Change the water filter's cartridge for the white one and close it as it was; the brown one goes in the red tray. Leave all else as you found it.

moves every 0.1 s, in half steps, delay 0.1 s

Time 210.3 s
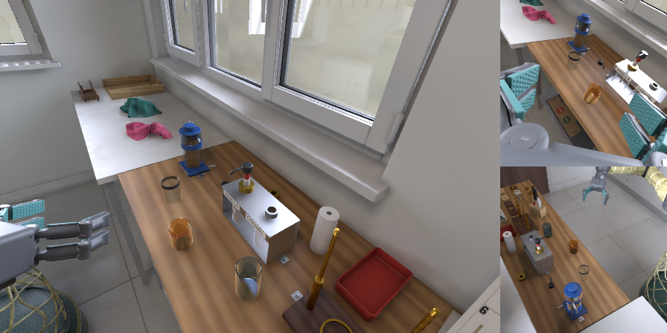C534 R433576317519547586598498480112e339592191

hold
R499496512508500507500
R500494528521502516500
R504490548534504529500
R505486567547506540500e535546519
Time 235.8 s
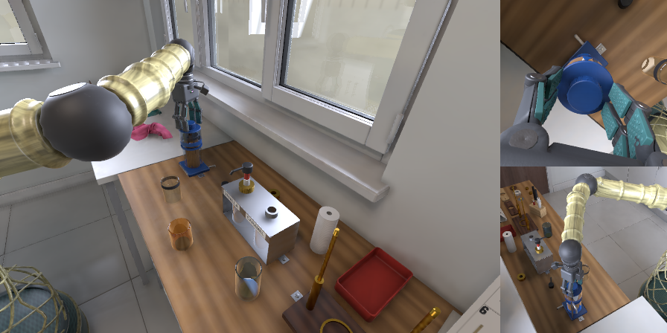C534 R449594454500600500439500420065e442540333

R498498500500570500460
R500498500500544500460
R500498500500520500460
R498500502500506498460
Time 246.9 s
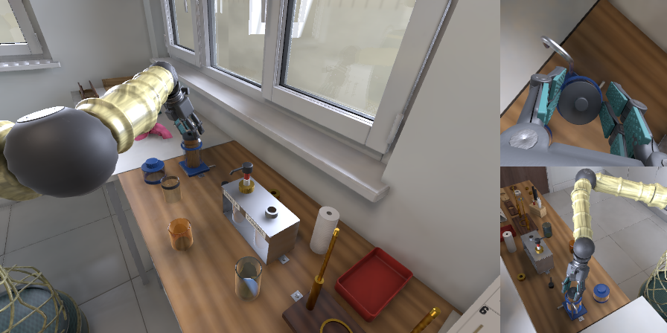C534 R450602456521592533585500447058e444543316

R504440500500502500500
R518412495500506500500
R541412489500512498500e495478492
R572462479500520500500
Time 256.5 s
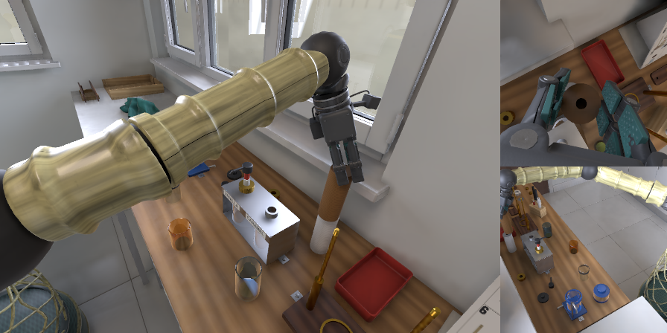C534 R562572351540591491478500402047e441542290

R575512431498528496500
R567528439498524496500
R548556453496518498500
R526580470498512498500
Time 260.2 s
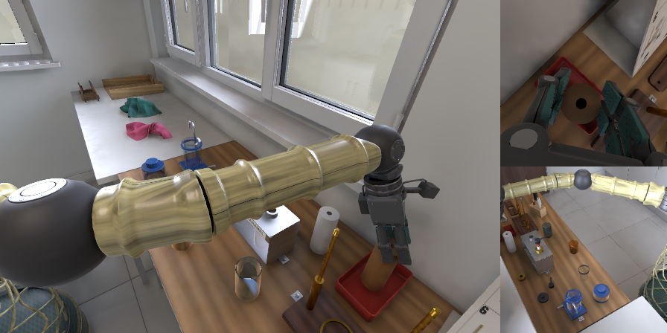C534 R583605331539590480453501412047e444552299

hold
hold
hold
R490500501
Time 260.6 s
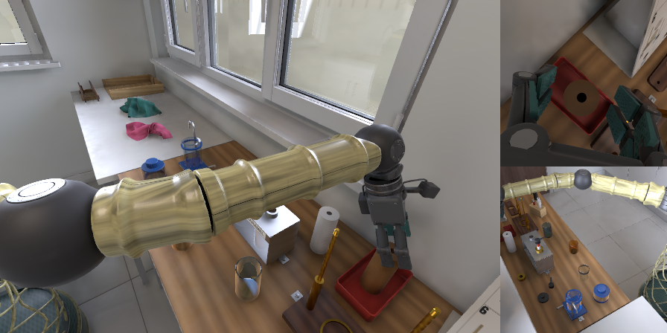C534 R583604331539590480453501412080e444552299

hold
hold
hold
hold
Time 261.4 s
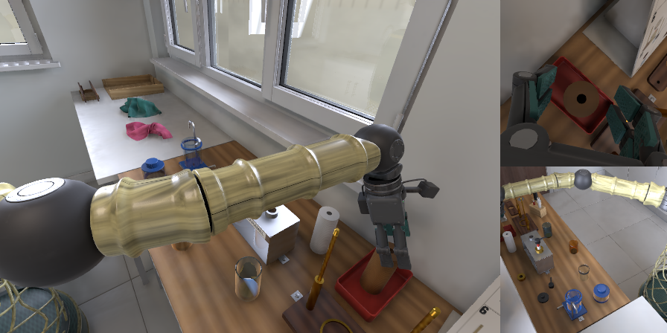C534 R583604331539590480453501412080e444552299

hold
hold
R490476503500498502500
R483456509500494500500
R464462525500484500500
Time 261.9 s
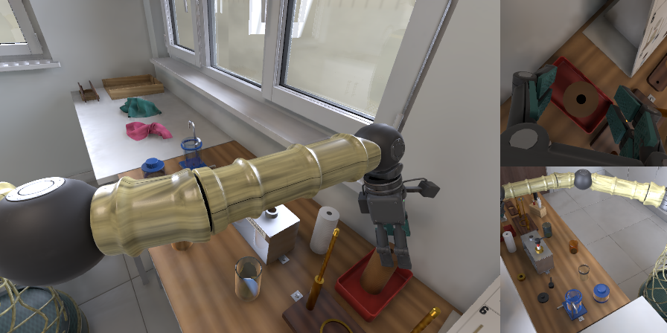C534 R583601331539590480454501411080e443550298

R443482540498472500500
R432492553500466500500
R419496564500458500500
R408498571500452500500
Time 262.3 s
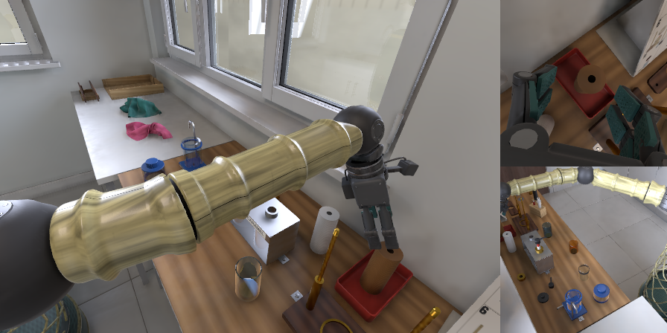C534 R571596340544589489474501403080e440551281

R406498573500450500500
R410500572500452500500
R430500557500462502500
R451500540502474502500
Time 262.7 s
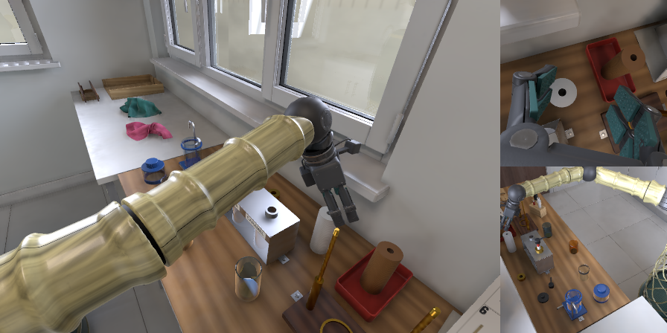C534 R553595355547588504509500400080e436555270

R474502522502486502500
hold
hold
hold
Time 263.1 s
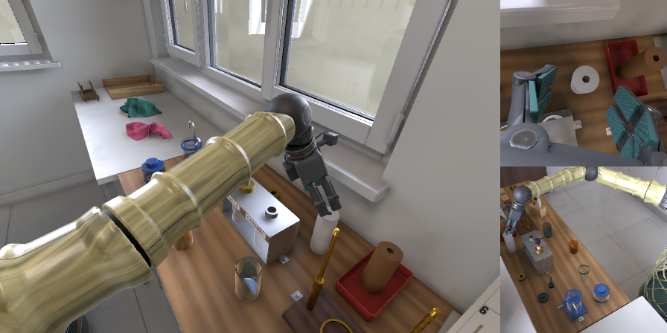C534 R548595359546588508517500402080e436555269

hold
hold
R500508498
R500508498
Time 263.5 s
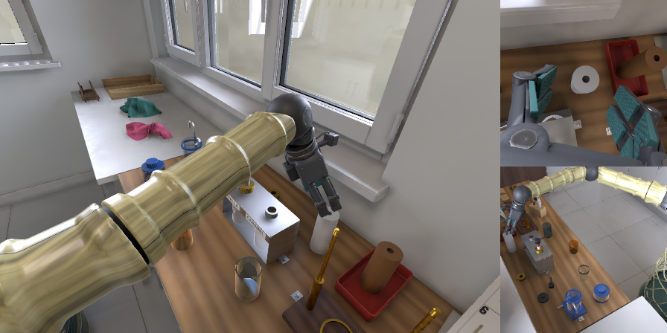C534 R548595358546588509518500402080e436556269

hold
hold
R520514503500498502497
R540528507
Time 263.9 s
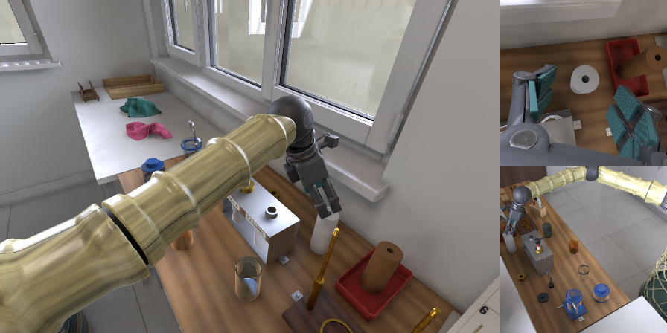C534 R549596358546589509518501402080e437555270

R545544509498498502500
R540548505498498502500
R522540502
R506530500500498500500
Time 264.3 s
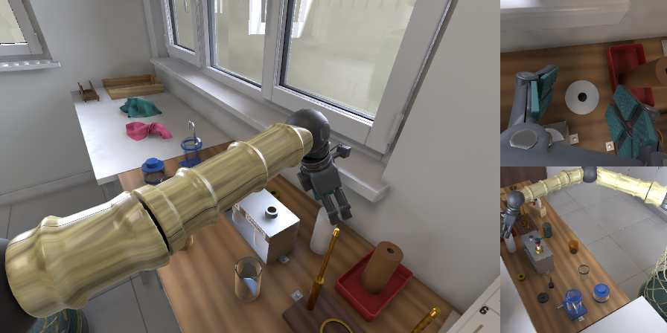C534 R559605359544590509519500402077e439555278

R498518502
R496512502500500500460
R496506504500500500460
R496502504500500500460
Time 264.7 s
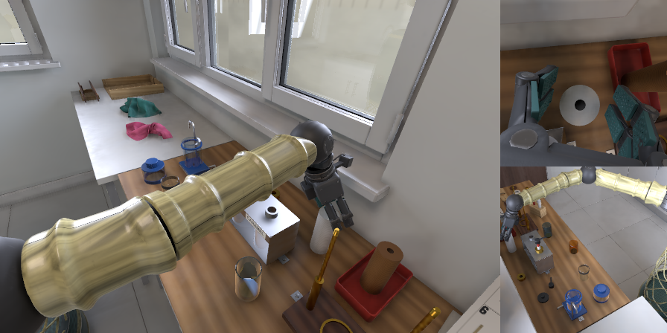C534 R559609359543590509520500402067e439555278

R494498502500500500460
R494498502500500500490
R494498502500500500490
R496498504498500500490
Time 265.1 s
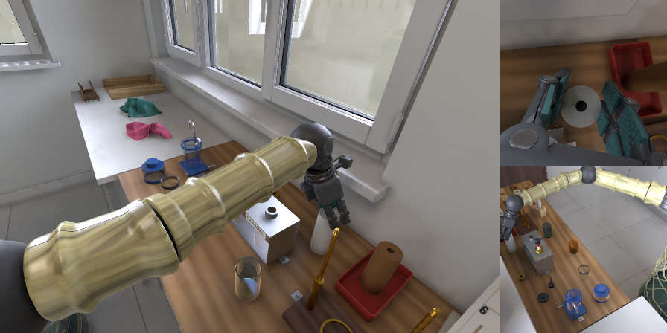C534 R559610359543590509520501402047e439555277

hold
hold
hold
hold
hold
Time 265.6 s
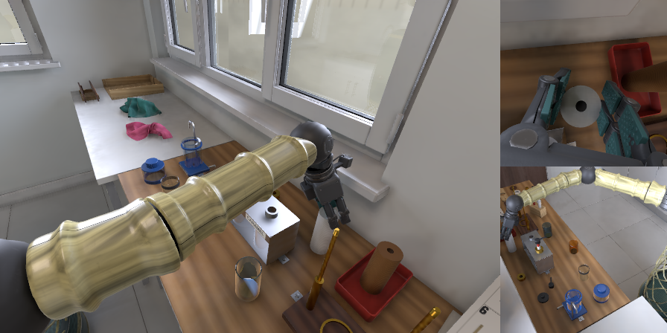C534 R559609359543590508519500402047e439555278

R492498501
R490496503
hold
hold
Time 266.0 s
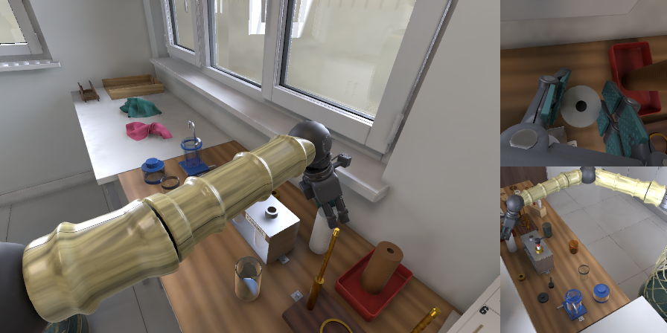C534 R558609360543590508519500402047e439555277

hold
R496472502
R496440502
R494408504e503492514
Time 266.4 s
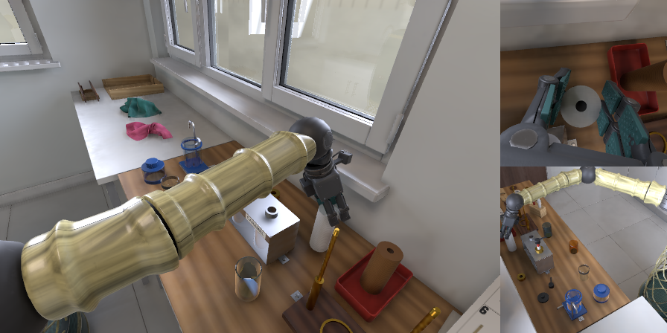C534 R559603360543590509520500402047e439553278

R487392509500498500500
R470390526500494500500
R449398542500490500500
R427424563498486500500
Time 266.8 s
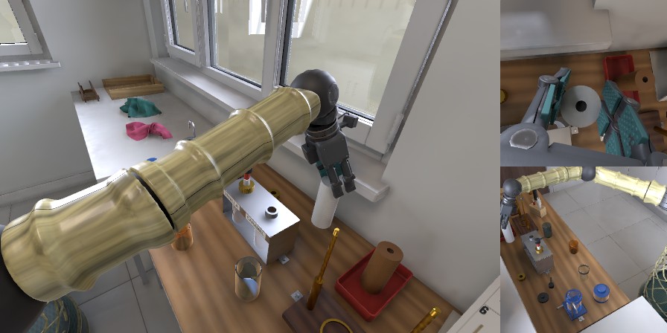C534 R553580364543590511524500403047e439548279

R414454576498484500500
R408478583500482500500
R405492585500480502500
R406498583500478502500
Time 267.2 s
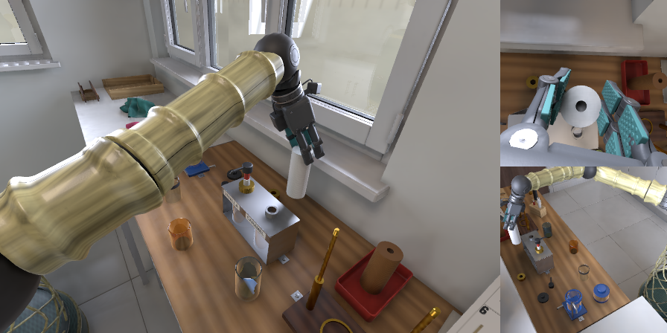C534 R534573381542589516536499407047e438545279

R408500581500478502500
R408500579502480502500
R410500580502480502500e505508510
R412502580500480502500
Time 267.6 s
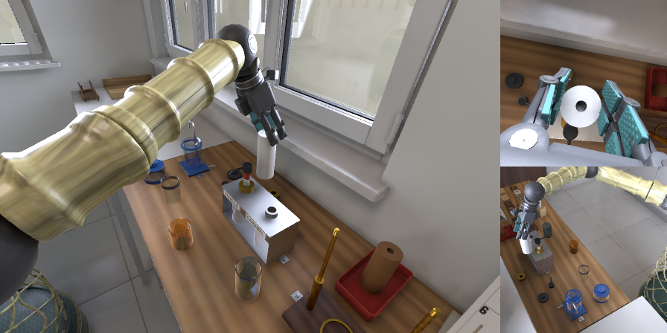C534 R513571400540589522550499414047e439544282

R414504578500480504500
R414502576502480502500
R414502574502478502500
R416502572502480502500
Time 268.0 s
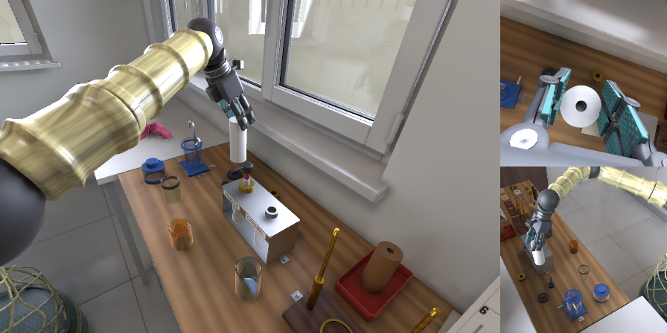C534 R493570418535589527563499422047e440541288

R412500576500480502500
R404492583500480502500e504482548
R401490585500480500500e504484552
R404492583500480500500
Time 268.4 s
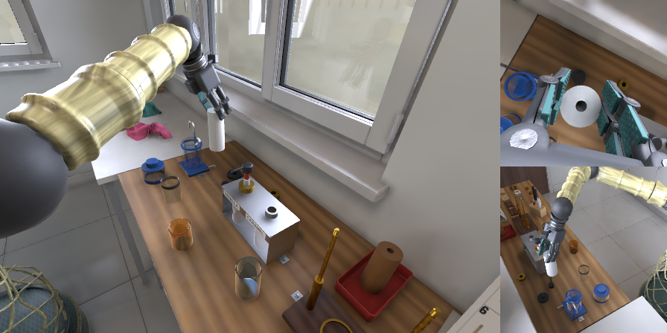C534 R474570435530590532573500432047e441537299

R406494581500478500500
R412496576500480500500
R416504574500482502500
R436522555500486502500
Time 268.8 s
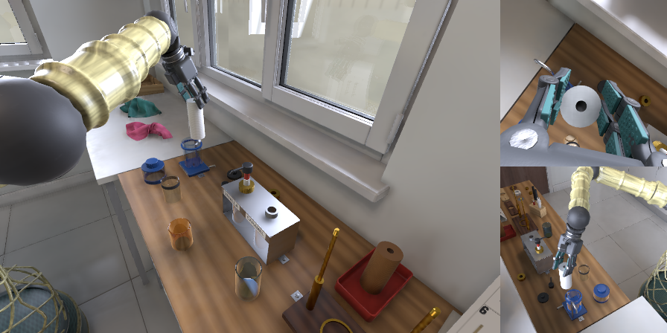C534 R454569452525590536583499444047e440531312

R464542529500492500500e506516521
R489540507502496500500e508522503
R500530500
R498518500
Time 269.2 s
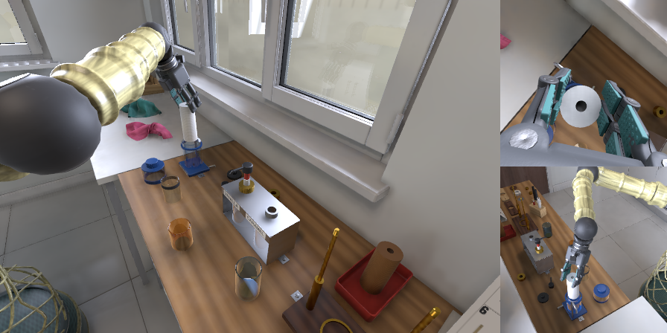C534 R450577456523590537585500447047e441534314

R496512500
hold
hold
R500498500
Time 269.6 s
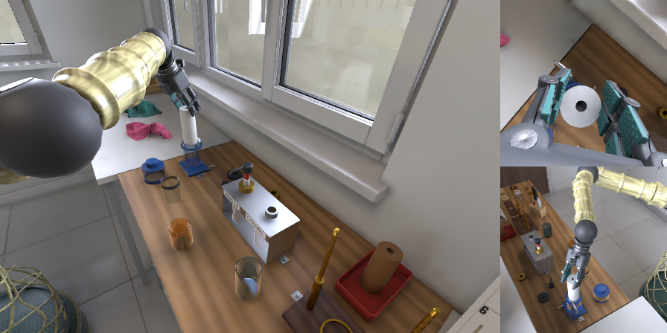C534 R450579456523590537585500447047e442535314

hold
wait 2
R500498500
R502498498
hold
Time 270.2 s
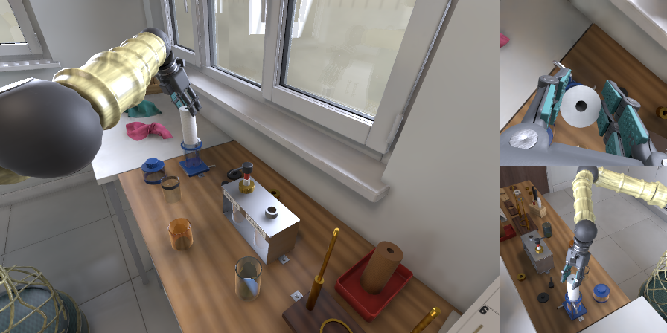C534 R450579456523590537585500447047e442535314

hold
hold
R498524502500494500500
R496550502500486500500
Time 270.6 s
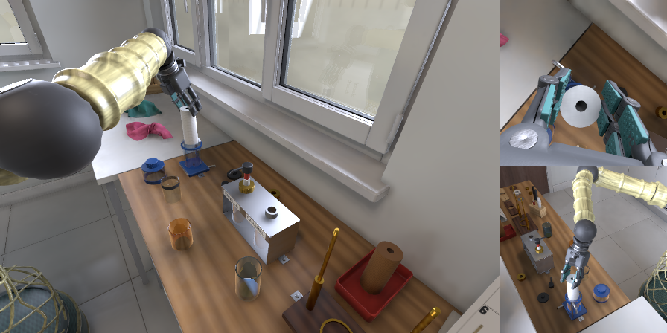C534 R450579456523590538585500448047e442535314

R498566500500482500500
R498568500500482500500
R496568502500486500500
R496566502500490500500
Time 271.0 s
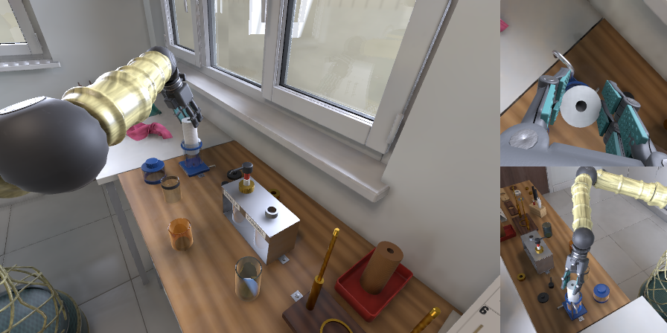C534 R450594456519590540591500459047e443541313

R498552500500494500500
R498536498500496500500
R498520500
R498512500
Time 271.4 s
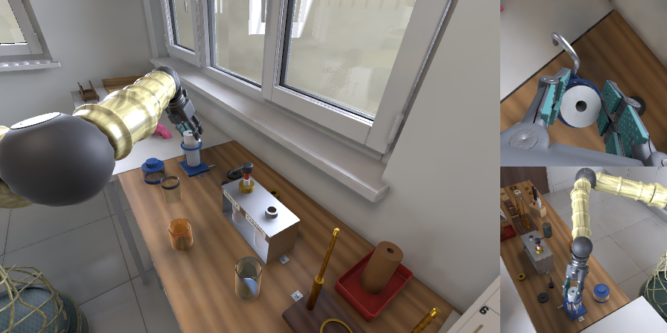C534 R450605456517590541593500463047e444545312

R498506500
hold
hold
R498500500500500500533
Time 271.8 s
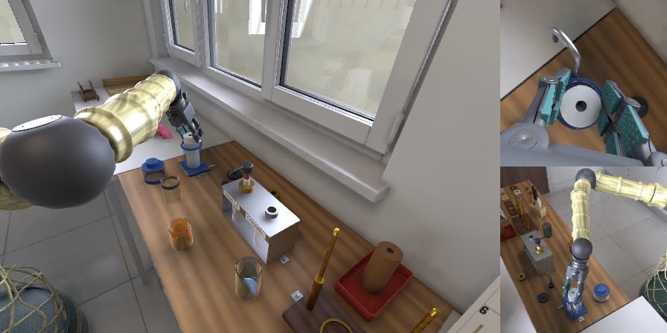C534 R450606456517590541593500462047e444545312

hold
hold
R500498502
hold
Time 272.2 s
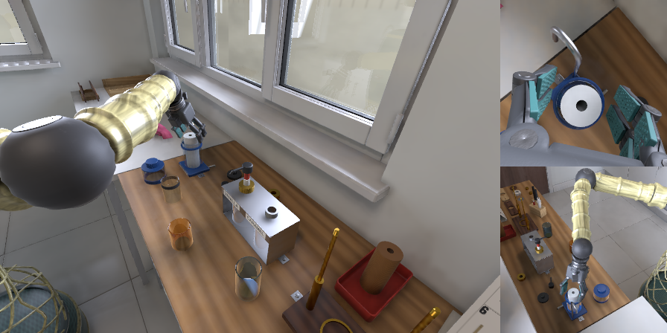C534 R450606456517590541593500462080e444545312

hold
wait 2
R498470500e500500498
R500438500
R504404498500502500500
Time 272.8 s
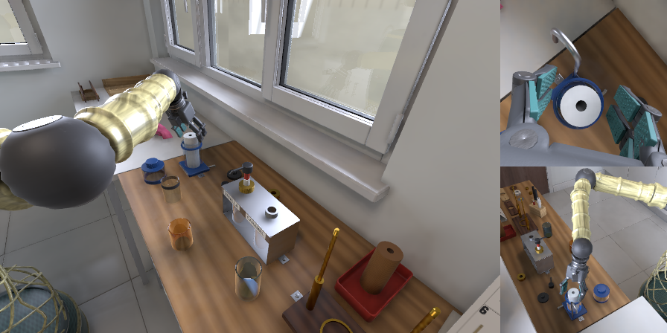C534 R450602456517590541593500463080e444544312

R517396493498508500505
R550438480498522500500
R587502466498536502500
R601550459498542504500
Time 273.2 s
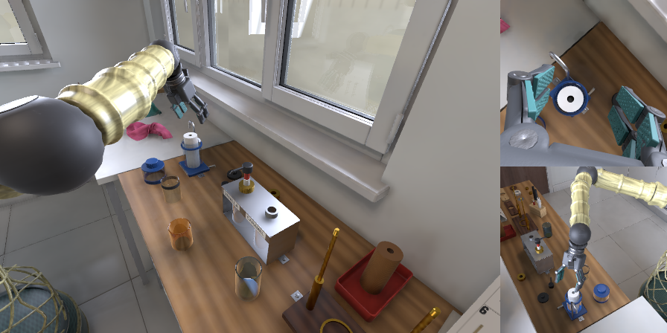C534 R458586453521590538588500452085e443539310

R599570459498542502500
R593576461498540500500e506530494
R587582462496538500500e506532498
R572596469498532502500e506532502
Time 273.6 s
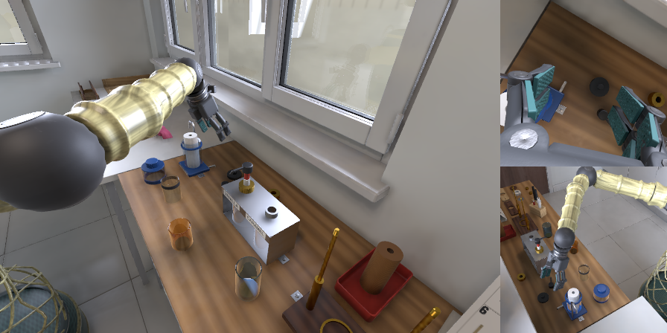C534 R479601444529591529569501428085e444545309

R552604480498522500500e507536509
R527590488498512498500e506530506
R506566496
R498534500
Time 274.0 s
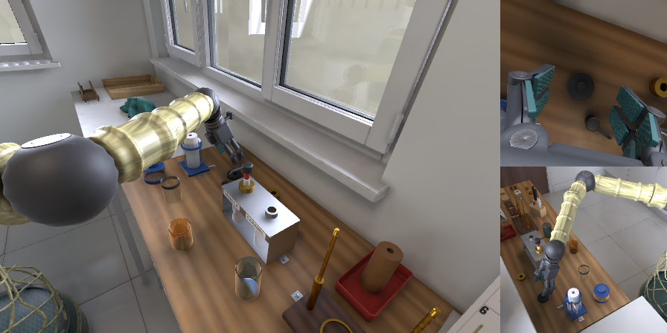C534 R489621440532592523558500419085e445551310

R498510500
R498500500500500500500
hold
R500502502500500500497
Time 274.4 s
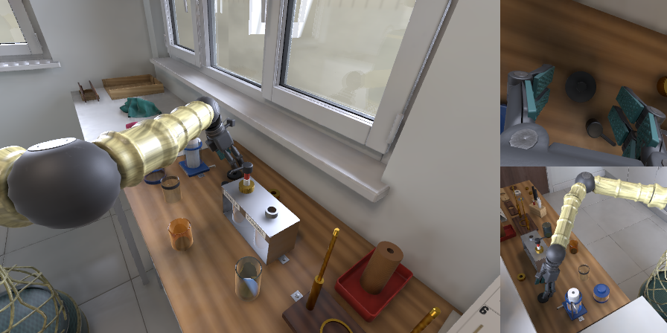C534 R489624440532592523558500419085e445551310

R509516509
R519532515
R519544517
R515544515
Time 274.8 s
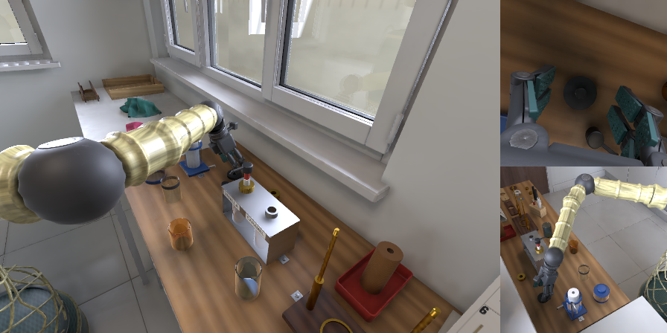C534 R492630443532592523558500419082e445553314

R508534507
R502522502
R498514500
R498510500500500500468
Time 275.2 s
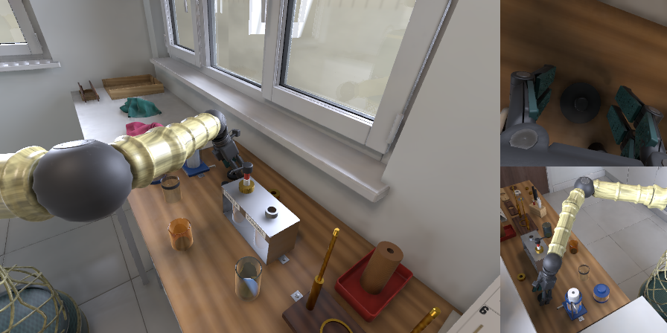C534 R493636444532592523558500418082e446555316

hold
R498502500
R498500500
hold
